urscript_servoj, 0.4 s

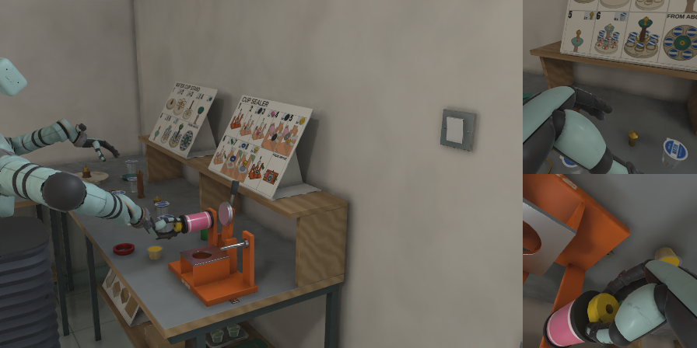R joints 50 91 -69 127 16 -36 -54, 519 -321 149, 100 -2 0, 1 41 -91, 31, tips 13 17 104, 18 60 105, 3 61 105. L joints 26 71 -7 136 67 -88 137, 489 263 253, 46 -54 -70, -77 -64 0, 76, tips 13 5 104, 18 -83 106, 3 -84 105. Torso joints 227. Base. Camera -50 -1712 731, 51 81 -27, 85 -53 0
servoj([0.8703, 1.5954, -1.1971, 2.2096, 0.2727, -0.6347, -0.9394]) # right
rq_move(157) # right
set_thumb([0.013, 0.017, 0.104]) # right
set_index([0.018, 0.060, 0.105]) # right
set_middle([0.003, 0.061, 0.105]) # right
servoj([0.4536, 1.2375, -0.1250, 2.3786, 1.1613, -1.5416, 2.3925]) # left
rq_move(13) # left
set_thumb([0.013, 0.005, 0.104]) # left
set_index([0.018, -0.083, 0.106]) # left
set_middle([0.003, -0.084, 0.105]) # left
set_torso([0.227])
set_base([0.000, 0.000, 0.0000])

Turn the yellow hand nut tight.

servoj([0.1685, 1.3460, -0.4169, 2.0133, -0.3609, 0.0077, -0.3789]) # right
rq_move(203) # right
set_thumb([0.014, 0.030, 0.102]) # right
set_index([0.017, 0.050, 0.103]) # right
set_middle([0.003, 0.056, 0.104]) # right
servoj([0.4505, 1.2377, -0.1231, 2.3763, 1.1604, -1.5382, 2.3892]) # left
set_base([0.000, 0.000, 0.0001])
